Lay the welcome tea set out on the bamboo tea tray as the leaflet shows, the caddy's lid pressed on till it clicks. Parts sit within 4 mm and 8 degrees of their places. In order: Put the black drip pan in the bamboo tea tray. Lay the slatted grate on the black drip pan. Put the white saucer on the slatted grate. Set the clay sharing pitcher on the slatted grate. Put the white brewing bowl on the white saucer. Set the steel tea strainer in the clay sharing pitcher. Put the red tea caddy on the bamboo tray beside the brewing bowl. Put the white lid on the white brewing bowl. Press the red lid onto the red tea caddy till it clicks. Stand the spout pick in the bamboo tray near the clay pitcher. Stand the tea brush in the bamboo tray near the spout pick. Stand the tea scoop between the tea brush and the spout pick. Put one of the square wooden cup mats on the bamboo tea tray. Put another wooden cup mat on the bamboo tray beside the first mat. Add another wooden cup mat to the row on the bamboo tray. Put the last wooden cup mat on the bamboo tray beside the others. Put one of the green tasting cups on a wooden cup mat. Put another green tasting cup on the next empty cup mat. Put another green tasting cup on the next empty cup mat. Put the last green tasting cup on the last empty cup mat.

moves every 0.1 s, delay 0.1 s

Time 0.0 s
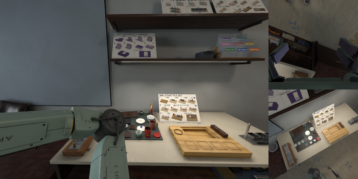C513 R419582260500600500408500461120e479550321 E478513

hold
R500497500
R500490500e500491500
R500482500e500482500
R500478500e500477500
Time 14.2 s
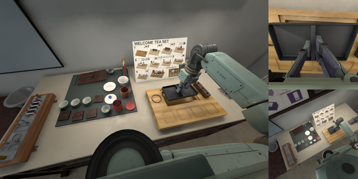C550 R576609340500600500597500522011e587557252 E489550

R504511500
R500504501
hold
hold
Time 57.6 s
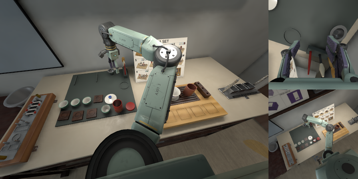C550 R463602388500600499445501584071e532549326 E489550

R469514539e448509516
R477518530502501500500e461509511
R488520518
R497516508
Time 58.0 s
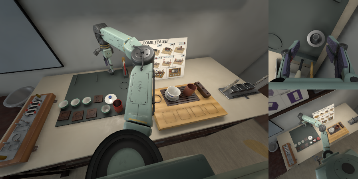C550 R451608401500600499447501585071e511554333 E489550

hold
hold
hold
hold
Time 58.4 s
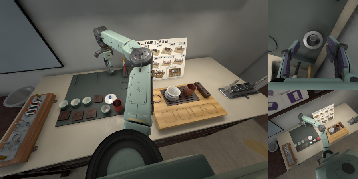C550 R451611402500600500447500585071e510556334 E489550

hold
R501510501
R501520501
R501524500
R500519500
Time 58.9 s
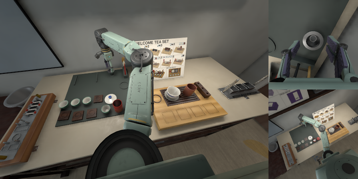C550 R451615403500600500447500585071e510558334 E489550

R500510500
hold
hold
R500500500500500500482
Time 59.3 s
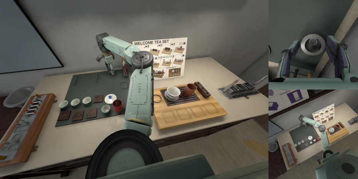C550 R451620403500600500447500585071e511560335 E489550

hold
hold
hold
hold
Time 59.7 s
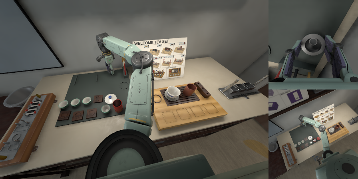C550 R451620403500600500447500585058e511560335 E489550

hold
R500500500500500500493
R500500500500500500504
hold
hold
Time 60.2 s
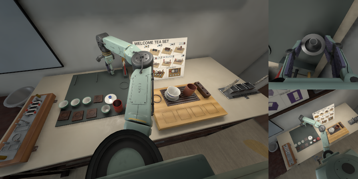C550 R451620403500600500447500585057e511560335 E489550

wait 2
R501490499
R502481497
R509478486
R517482473500501500500
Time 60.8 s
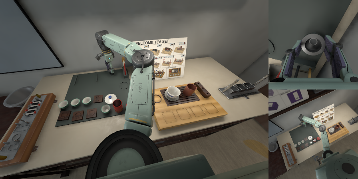C550 R452615402500600500447500585057e512558334 E489550

R528486464499503500500
R533488460
R538491459499503500500
R541492460499503500500
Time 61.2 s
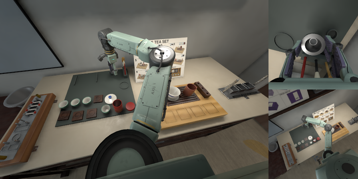C550 R463610387500600501449499586057e528552328 E489550

R544493464498504500500
R547492466498504500500
R548492470499504500500
R549492474499504500500
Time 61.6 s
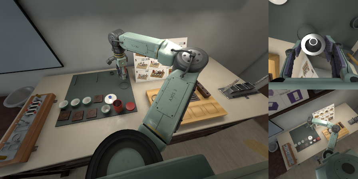C550 R481607373500600501454499589057e549547316 E489550

R551493477499504500500
R552493479499504500500
R555492481499505500500e530495460
R554492484499505500500
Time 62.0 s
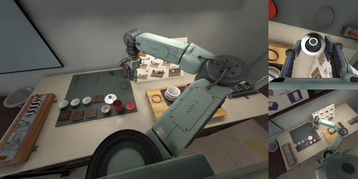C550 R502603364500600501459499591057e564545301 E489550

R554493487499504499500
R554493488499504499500
R554492489500504500500
R556492489500504500500
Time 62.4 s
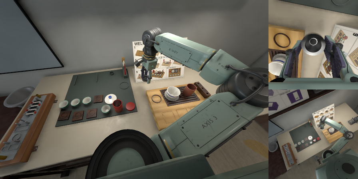C550 R524600358500600500465500594057e574545286 E489550

R555493490500504500500
R554492491499504499500
R556492490499504499500
R556492490500504499500
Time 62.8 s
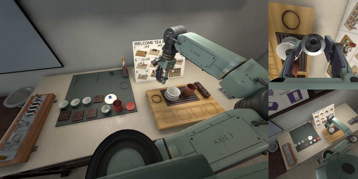C550 R547597354500600500470500595057e580547272 E489550

R555493490500504499500
R555492489500504499500
R553493487500503500500
R553493486500503500500
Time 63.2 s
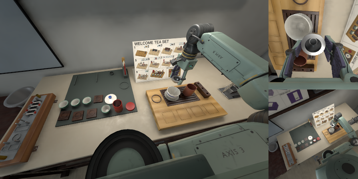C550 R570594350500600500475500597057e583548263 E489550

R549496485500503499500
R543500485
R530506489500501499500
R519509493
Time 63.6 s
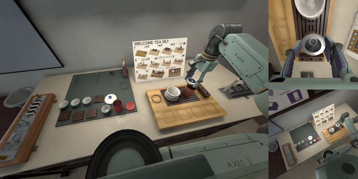C550 R589593344500600500478500598057e584549256 E489550

R507508498
hold
hold
R500499500
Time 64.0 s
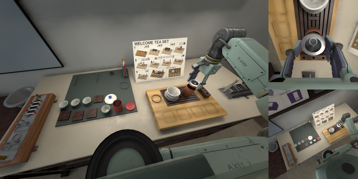C550 R592596343500600500479500598057e585551255 E489550

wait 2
R499509500
R499517501
R500519500e501504497
R500513500e501504498
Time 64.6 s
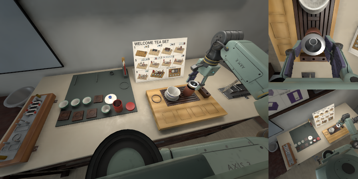C550 R592599343500600500479500598057e586552254 E489550

R500506500e500501499
Re500501500
R500501500
hold
